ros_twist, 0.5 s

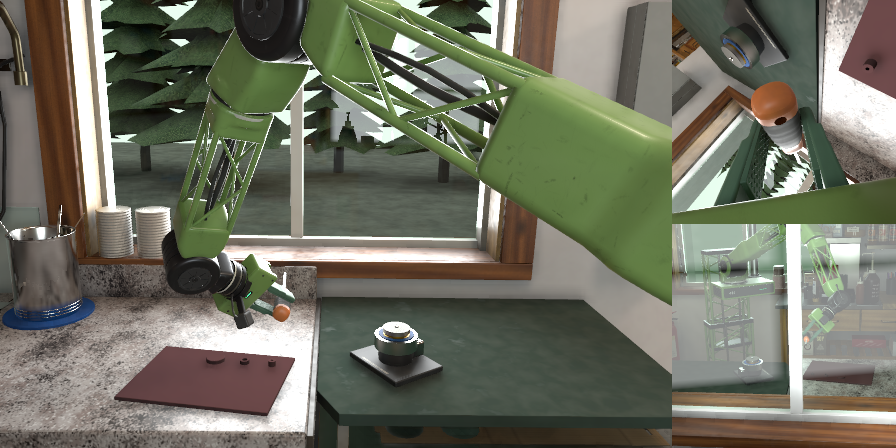R 977 -28 162, 13 -82 -56, 40 56 -73, 33. Base. Camera 69 490 581, 79 -56 -24, -57 -82 1

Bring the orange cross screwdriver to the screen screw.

twist: {linear: {x: -0.027, y: -0.100, z: 0.059}, angular: {x: -0.32, y: 0.71, z: 0.80}}
gripper: {position: 0.000}
cmd_vel: {linear: {x: 0.000, y: 0.000}, angular: {z: 0.000}}
